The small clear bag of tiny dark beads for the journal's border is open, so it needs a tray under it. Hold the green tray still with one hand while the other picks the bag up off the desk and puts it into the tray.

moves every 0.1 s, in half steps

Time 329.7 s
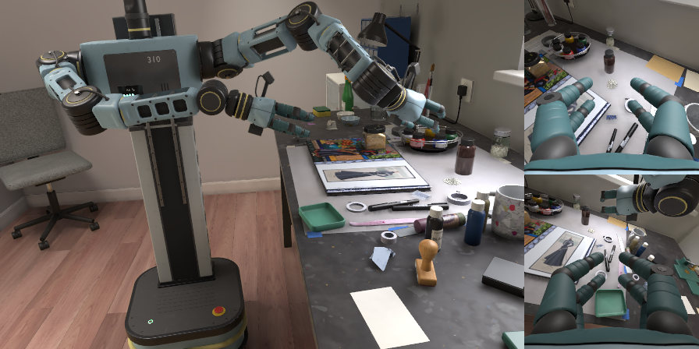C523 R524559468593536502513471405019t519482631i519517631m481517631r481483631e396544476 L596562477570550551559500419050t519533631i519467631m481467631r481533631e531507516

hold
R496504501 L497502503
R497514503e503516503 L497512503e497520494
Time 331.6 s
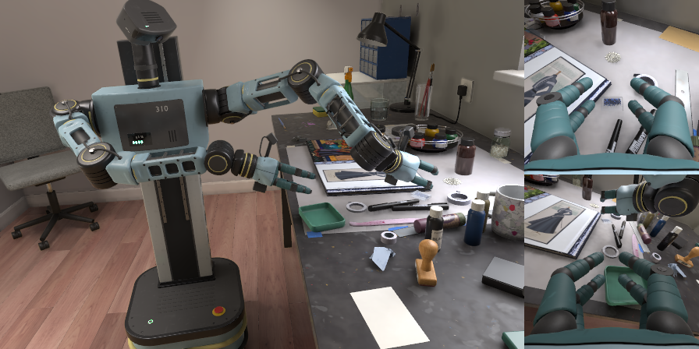C523 R524596468593536502513471405019t519482631i519517631m481517631r481483631e396579476 L596599477570550551559500419050t519533631i519467631m481467631r481533631e531542515

R497530503e503538500 L497530503e499544499
Le500526500
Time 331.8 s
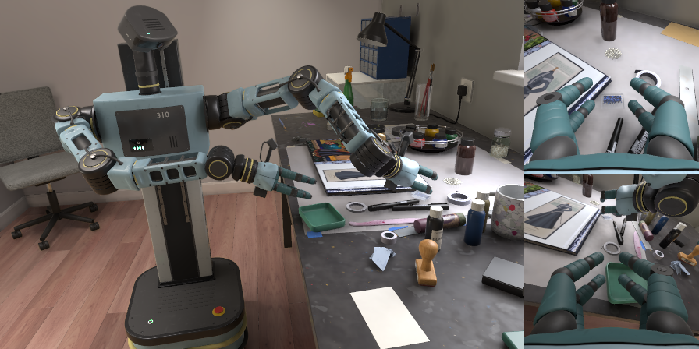C523 R524599468593536502513471405019t519482631i519517631m481517631r481483631e396583476 L596602477570550551559500419050t519533631i519467631m481467631r481533631e531546515

hold
hold
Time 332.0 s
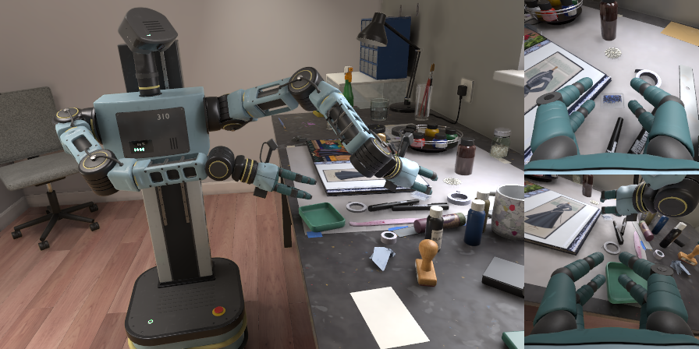C523 R524599468593536502513471405019t519482631i519517631m481517631r481483631e396584476 L596602477570550551559500419050t519533631i519467631m481467631r481533631e531547516

hold
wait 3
R496502501 L499500501500498500500
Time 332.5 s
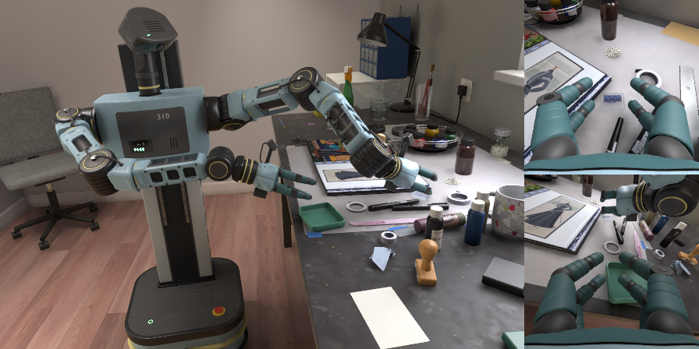C523 R524599468593536502513471405019t519482631i519517631m481517631r481483631e396584476 L596602477570550551559500419050t519533631i519467631m481467631r481533631e531547516

R497506500500498500500 L501504501500496500500
R499510499 L504508501500492500500
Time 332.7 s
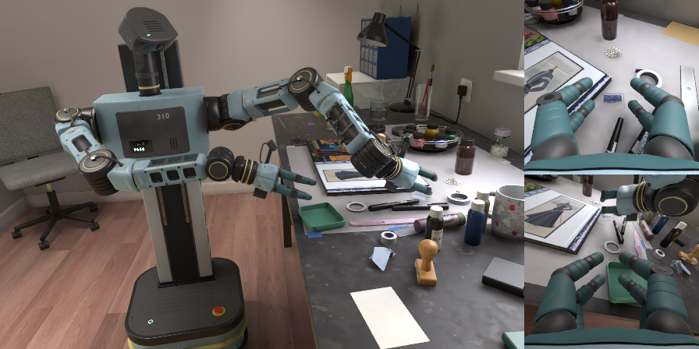C523 R524600468593536502514471405019t519482631i519517631m481517631r481483631e396584476 L596603477569550551560500420050t519533631i519467631m481467631r481533631e531547515

R499510499500496500500 L506510503
R497510500 L504510504
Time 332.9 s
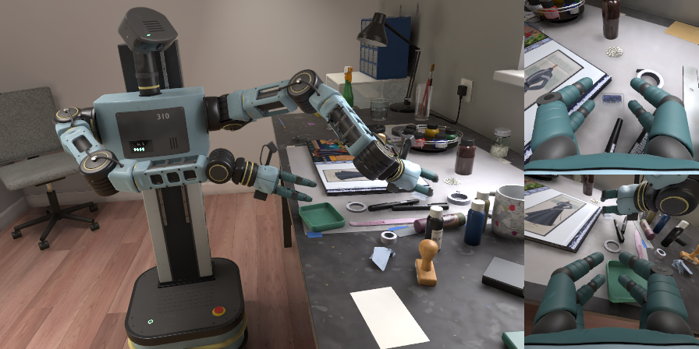C523 R524601467593536503514471405019t519482631i519517631m481517631r481483631e397584476 L597604477568550553561500421050t519533631i519467631m481467631r481533631e530548513

R497510503 L501510504
R497512503 L501510504
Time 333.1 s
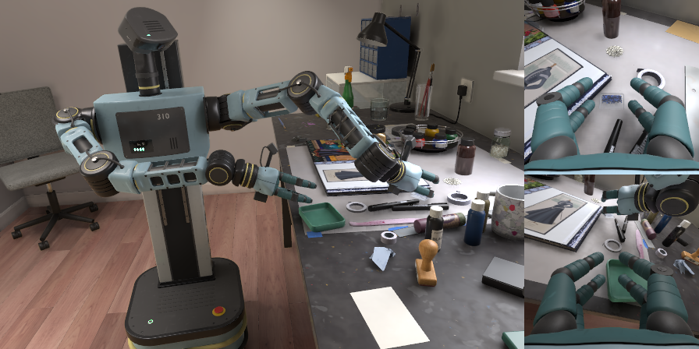C523 R524601467593536504515471405019t519482631i519517631m481517631r481483631e397585476 L597605477568550553562500421050t519533631i519467631m481467631r481533631e530549513

R497512503 L501512504
R497512503 L503512506
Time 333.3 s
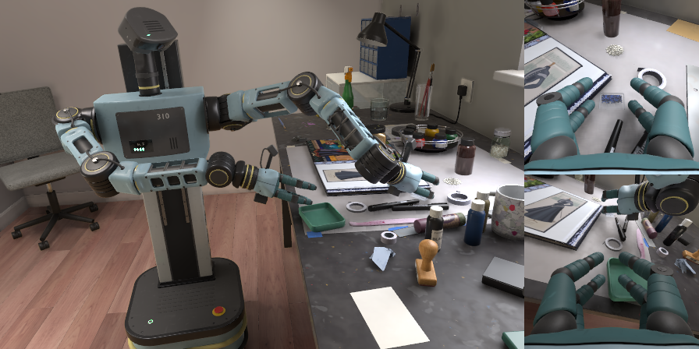C523 R524603467593536504515471405019t519482631i519517631m481517631r481483631e397585477 L598606477568550553562500421050t519533631i519467631m481467631r481533631e530549513

R497510503 L501510504
R497510503 L499508504
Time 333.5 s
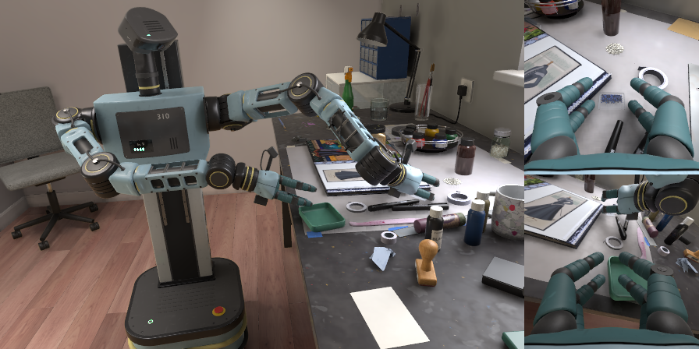C523 R524604467593536504515471405019t519482631i519517631m481517631r481483631e397586477 L598607477568550553562500421050t519533631i519467631m481467631r481533631e530550513

R497508503 L497508503
R497508503 L497508503
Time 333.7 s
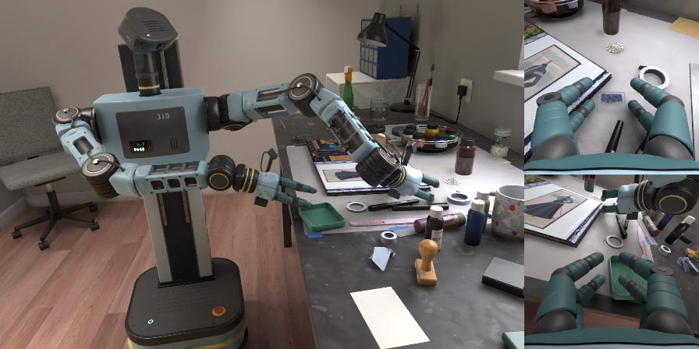C523 R524605467593536504515471405019t519482631i519517631m481517631r481483631e397586477 L598608478568550553562500421050t519533631i519467631m481467631r481533631e530550513

R497508503e500496500 L499508501
R499496501e500500503 L499498501
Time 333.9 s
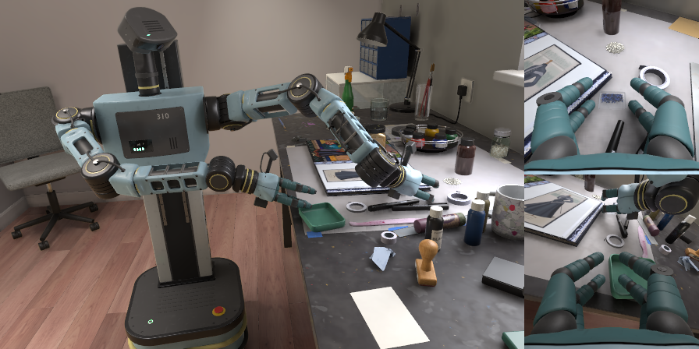C523 R524605468593536504515471405019t519482631i519517631m481517631r481483631e397587477 L598608478568550553562500421050t519533631i519467631m481467631r481534631e530551512

hold
hold
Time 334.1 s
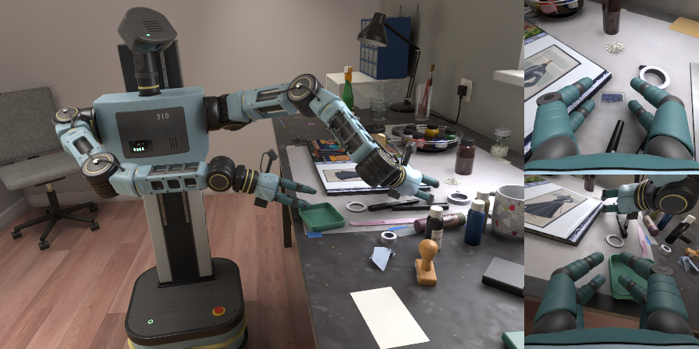C523 R524605467593536504515471405019t519482631i519517631m481517631r481483631e397586477 L598608478568550553562500421050t519533631i519467631m481467631r481533631e530551512

hold
hold
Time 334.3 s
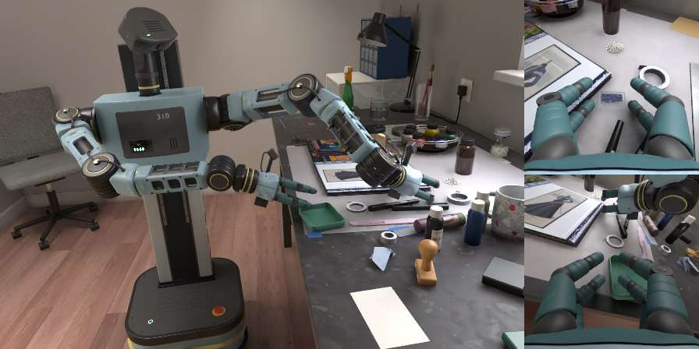C523 R524605467593536504515471405019t519482631i519517631m481517631r481483631e397587477 L598608477568550553562500421050t519533631i519467631m481467631r481533631e530550512

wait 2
Rt500502500i500497500m500497500r500503500 L499496504501504499500t500498500i500502500m500502500r500498500
R497498503499502499500t500505500i500495500m500495500r500505500 L499496504501508499500i500503500m500503500r500497500
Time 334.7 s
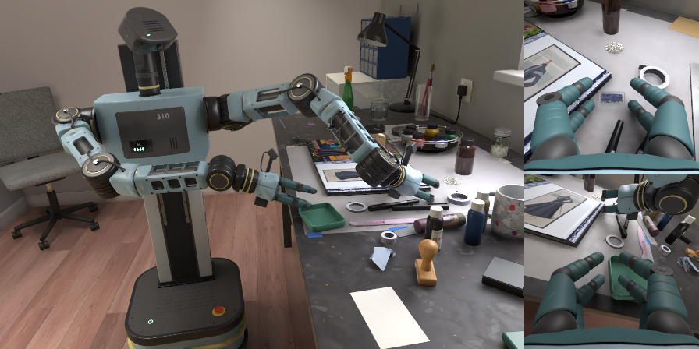C523 R524605467593536504515471405018t519483631i519517631m481517631r481483631e397587477 L598608477568550553561500421049t519532631i519467631m481467631r481533631e530550513

Ri500495500m500495500r500505500 L500496506m500503500
Rt500505500i500495500m500495500r500505500 L501496507t500498500i500504500m500503500r500497500
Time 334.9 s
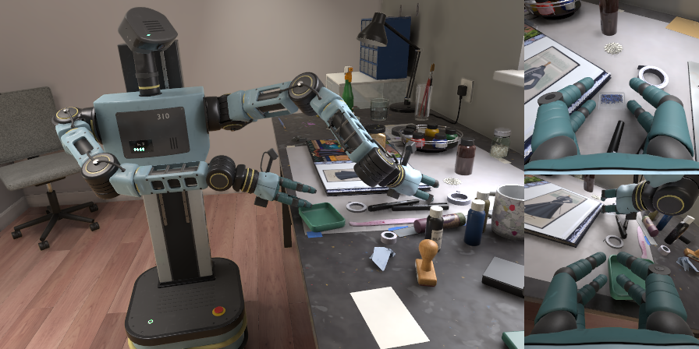C523 R524605467593536503514471405012t519486631i519514631m481514631r481486631e397587477 L598608478570550552559500419046t519531631i519469631m481469631r481531631e531550514

R496500501500500500500t500505500i500495500m500495500r500505500 L503496506t500499500i500501500m500501500r500499500
R496502501t500505500i500495500m500495500r500505500 L503496506
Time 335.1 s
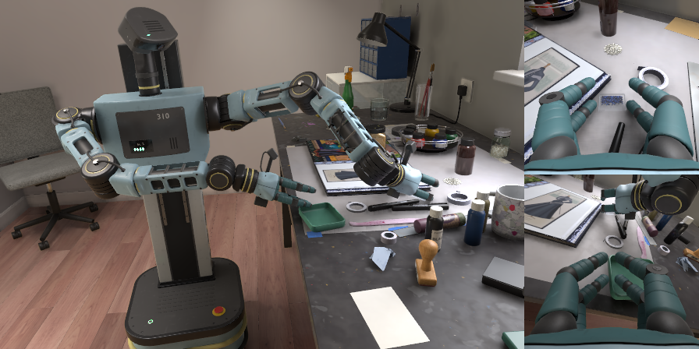C523 R524605467593536503514471405006t519489631i519511631m481511631r481489631e396587477 L599607478570550551559500419044t519530631i519470631m481470631r481530631e531549514

R497504503t500505500i500495500m500495500r500505500 Li500499500r500501500
Rt500505500i500495500m500495500r500505500 L499498504
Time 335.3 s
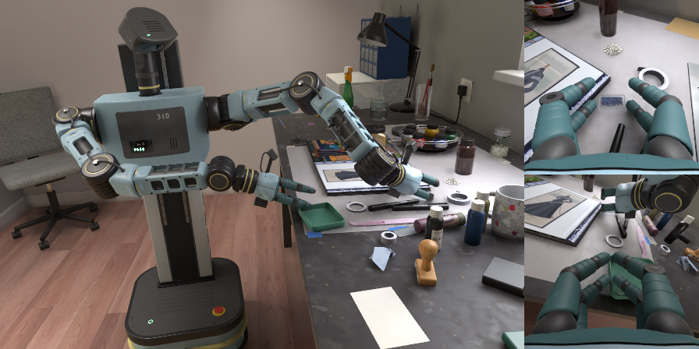C523 R524605467593536503514471405000t519492631i519508631m481509631r481492631e396587477 L599607478570550551559500419044t519530631i519470631m481470631r481530631e531549515

Rt500501499i500498499m500497499r500502499
Rt500500499i500498498m500497498r500502498
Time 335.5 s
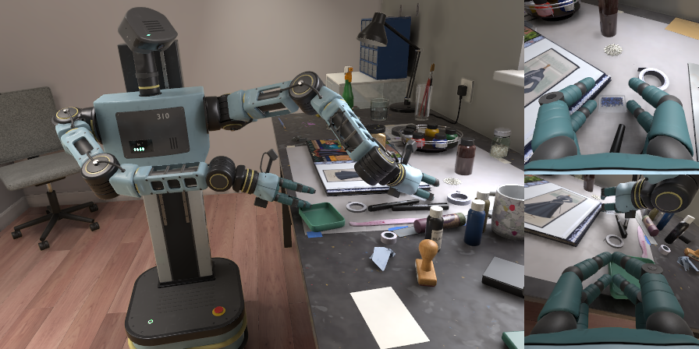C523 R524605468593536503514471405000t519493631i519507632m481508632r481492632e396587477 L599607478570550551559500419044t519530631i519470631m481470631r481530631e531549515

Ri500498498
R499500501
hold
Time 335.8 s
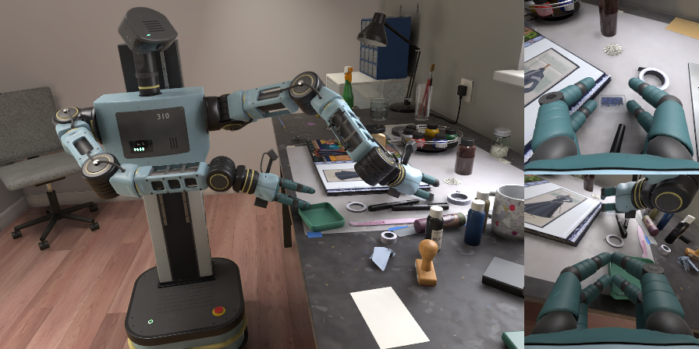C523 R524605468593536503515471405000t519492630i519507630m481508631r481492630e397587477 L599607478570550551559500419044t519530631i519470631m481470631r481531631e531549515

Lm500499500
hold
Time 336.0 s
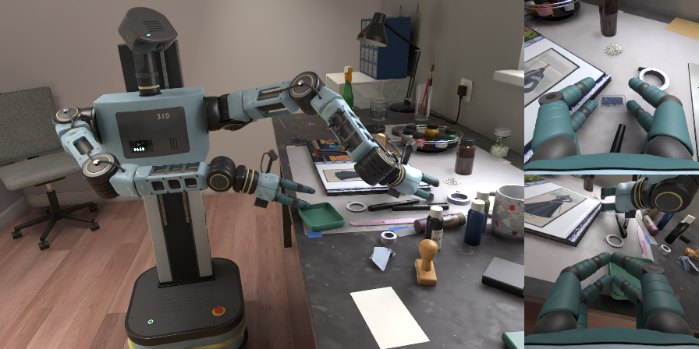C523 R524605467593536503515471405000t519492630i519507630m481508631r481492630e397587477 L599607478570550551559500419044t519530631i519470631m481470631r481531631e531549515

L499498501499500501500t500495500i500505500m500505500r500495500
L500498503497500503500
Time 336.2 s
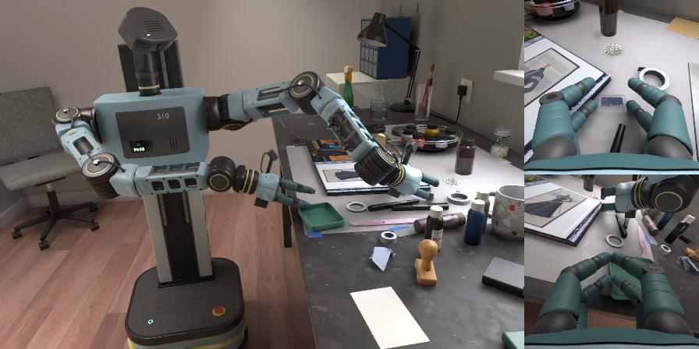C523 R524605467593536503515471405000t519492630i519507630m481508631r481492630e397587477 L599607478570550551559500419041t519528631i519471631m481472631r481529631e531549515

L500498503494500506500t500495500i500505500r500495500
L501496504493500510500t500495500i500505500m500505500r500495500
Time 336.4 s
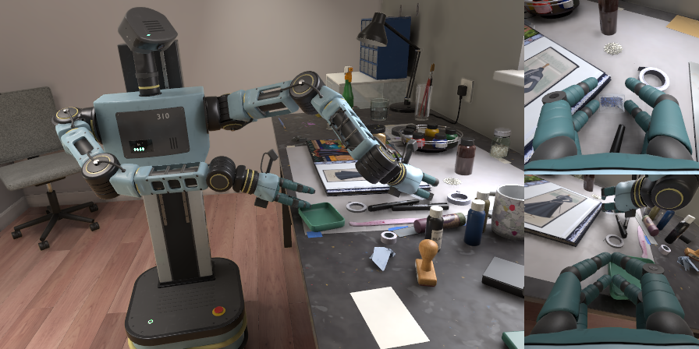C523 R524605467593536503515471405000t519492630i519507630m481508631r481492630e397587477 L599608479569552550559500419035t519525631i519474631m481474631r481526631e531549515

L501496504490500513500t500495500i500505500m500505500r500495500
L503496506487500515500t500495500i500505500m500505500r500495500
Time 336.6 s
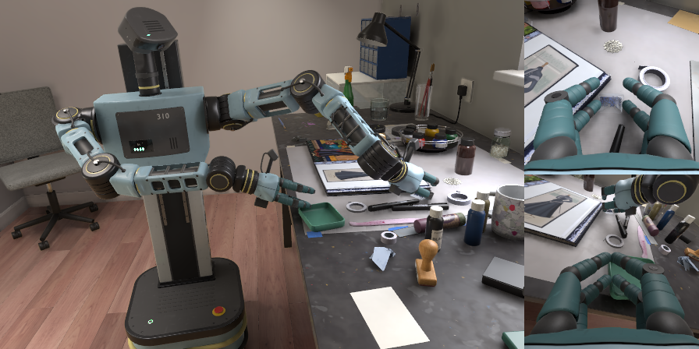C523 R524605467593536503515471405000t519492630i519507630m481508631r481492630e397587477 L599607479567556549559500419029t519522631i519477631m481477631r481523631e532549517

L503496506487500518500t500495500i500505500m500505500r500495500
L503498506486500520500t500495500i500505500m500505500r500495500
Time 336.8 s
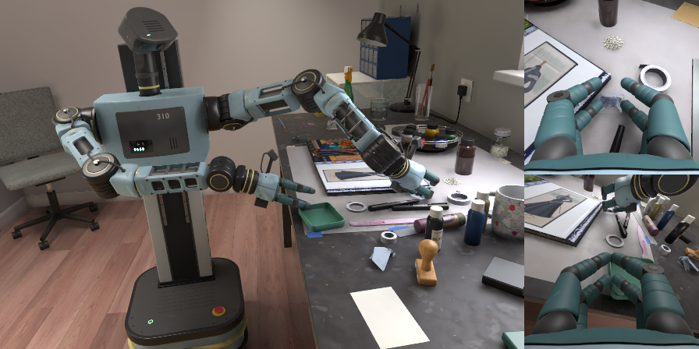C523 R524605467593536503515471405000t519492630i519507630m481508631r481492630e397587477 L600608479563562547559500419023t519519631i519480631m481480631r481520631e533549519

L503498506484500521500t500495500i500505500m500505500r500495500
L503498506484500521500t500495500i500505500m500505500r500495500
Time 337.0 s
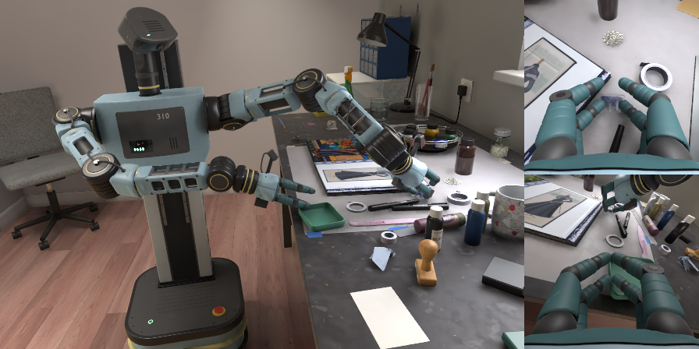C523 R524605467593536503515471405000t519492630i519507630m481508631r481492630e397587477 L600608479559568544559500419017t519516631i519483631m481483631r481518631e534549521

L504498507484500521500t500495500i500505500m500505500r500495500
L506498506484502521500t500495500i500505500m500505500r500495500
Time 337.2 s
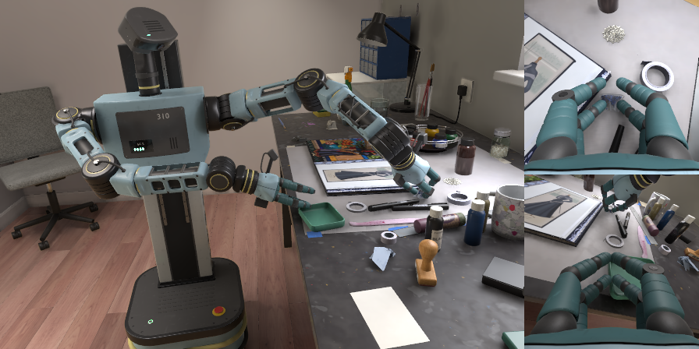C523 R524605467593536503515471405000t519492630i519507630m481508631r481492630e397587477 L600608480555573541559500419011t519513631i519486631m481486631r481515631e535549523

L504498507484500521500t500495500i500505500m500505500r500495500
L503496506483498522500t500495500i500505500m500505500r500495500
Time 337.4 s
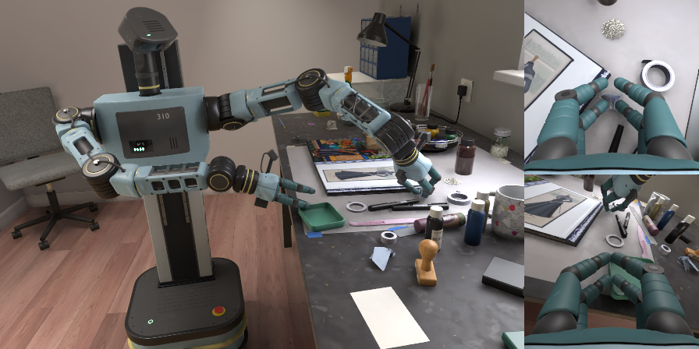C523 R524605467593536503515471405000t519492630i519507630m481508631r481492630e397587477 L601608480550578537559500419005t519510631i519488631m481488631r481512631e535549525

L503496506483496522500t500495500i500505500m500505500r500495500
L503496506483490520500t500494500i500505500m500505500r500495500
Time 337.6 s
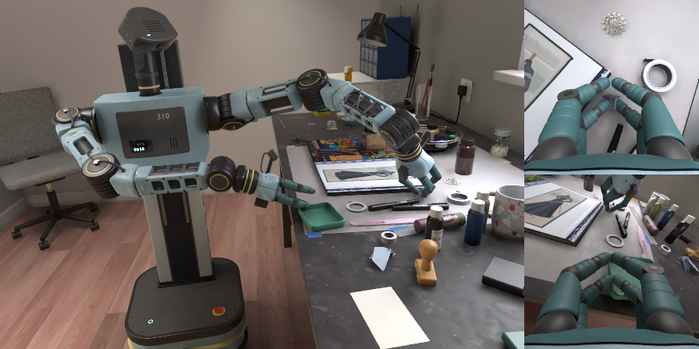C523 R524605467593536503515471405000t519492630i519507630m481508631r481492630e397587477 L601608480544583533560500420000t519507631i519491631m481490631r481511631e536549526

L501496507483486520500t500494500i500505500m500505500r500494500
L500498506484480518500t500494500i500506500m500506500r500494500
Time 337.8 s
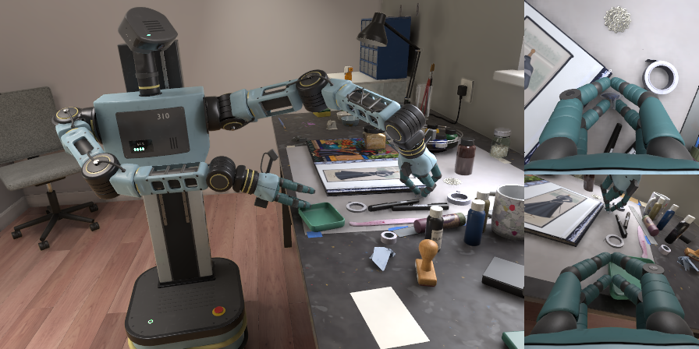C523 R524605467593536503515471405000t519492630i519507630m481508631r481492630e397587477 L601608480538587531564500423000t519505632i519492632m481490632r481510632e536550526

L500498506484478518500i500507499m500507499r500493499
L500496506484478515500i500508499m500509499r500491499
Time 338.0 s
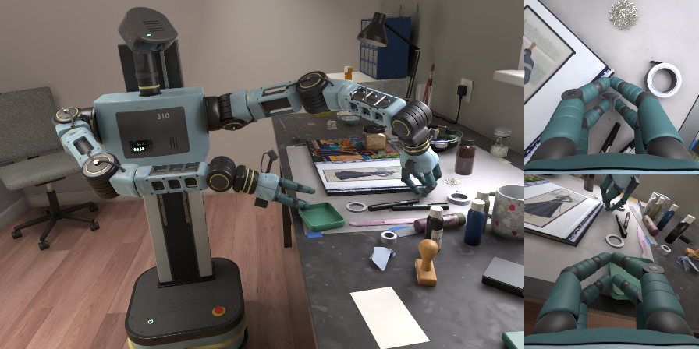C523 R524605467593536503515471405000t519492630i519507630m481508631r481492630e397587477 L602608481531590530569500427000t519504633i519492633m481491633r481510633e536551524

L499496504487482513500t500495497i500506497m500507497r500493497
Lt500492496i500510495m500510495r500489495
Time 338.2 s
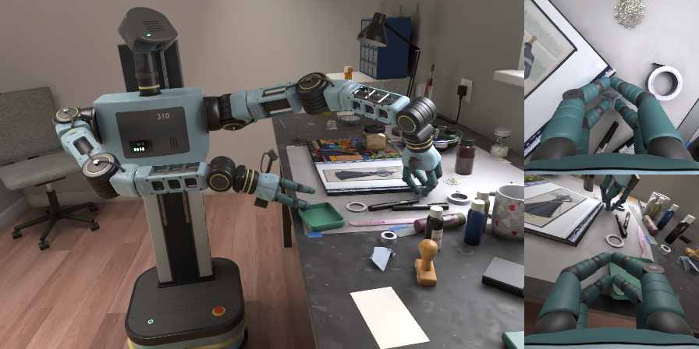C523 R524605467593536503515471405000t519492630i519507630m481508631r481492630e397587477 L602608481526592528572500431000t519504633i519492633m481491633r481509634e536551523

hold
Lt500493497
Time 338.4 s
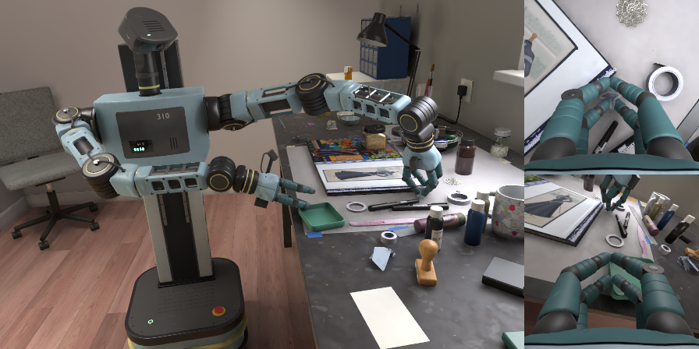C523 R524605467593536503515471405000t519492630i519507630m481508631r481492630e397587477 L601608481525593527573500432000t519503632i519492633m481491633r481509633e535552523

hold
hold
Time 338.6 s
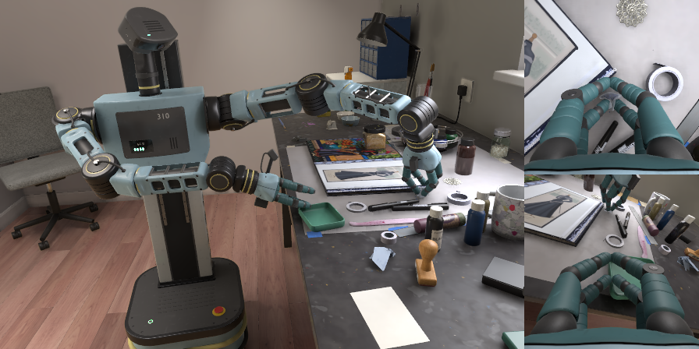C523 R524605467593536503515471405000t519492630i519507630m481508631r481492630e397587477 L601608481525593527573500432000t519503632i519492633m481491633r481509633e535552523

hold
hold
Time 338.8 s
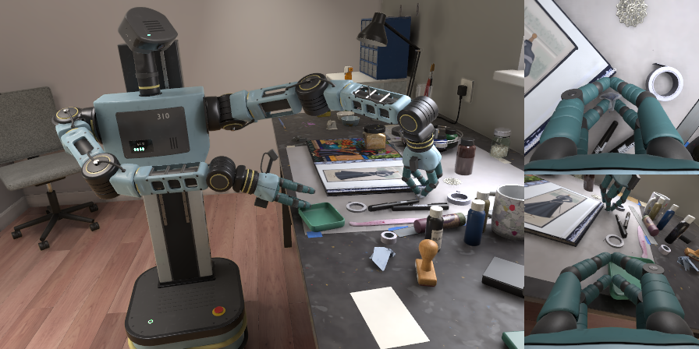C523 R524605467593536503515471405000t519492630i519507630m481508631r481492630e397587477 L601608481526593527573500432000t519503632i519492633m481491633r481508633e535552523

Lm500511496
hold
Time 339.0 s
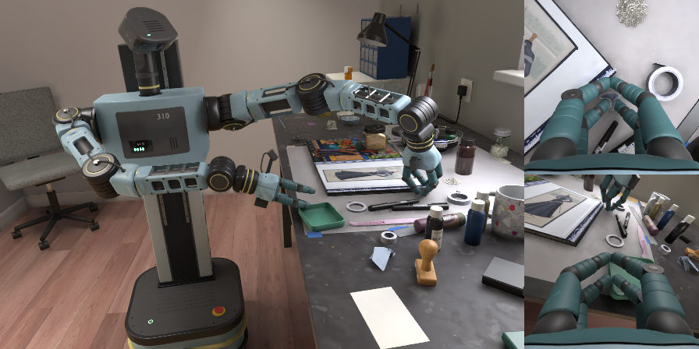C523 R524605467593536503515471405000t519492630i519507630m481508631r481492630e397587477 L601608481526593527573500432000t519503632i519492633m481491633r481508633e535552523

hold
hold
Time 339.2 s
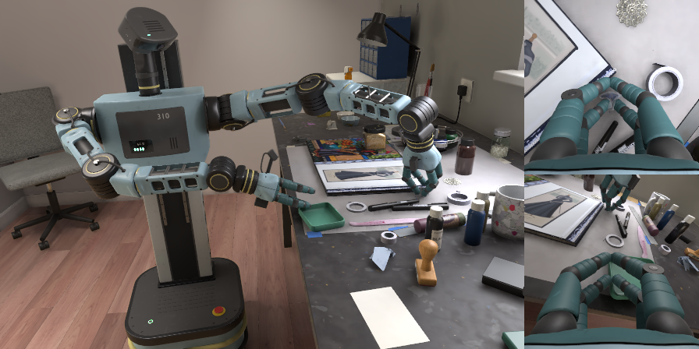C523 R524605467593536503515471405000t519492630i519507630m481508631r481492630e397587477 L602608481526593527573500432000t519503632i519492633m481491633r481509633e535552523

hold
hold
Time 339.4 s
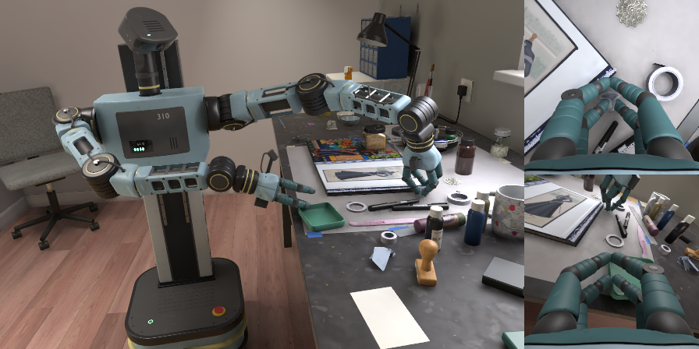C523 R524605467593536503515471405000t519492630i519507630m481508631r481492630e397587477 L602608481526593527573500432000t519503632i519492633m481491633r481509633e535552523

hold
hold
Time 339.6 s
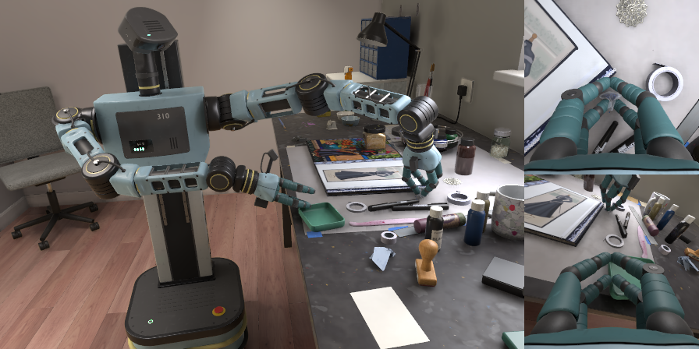C523 R524605467593536503515471405000t519492630i519507630m481508631r481492630e397587477 L602608481526593527573500432000t519503632i519492633m481491633r481509633e535552523

hold
hold
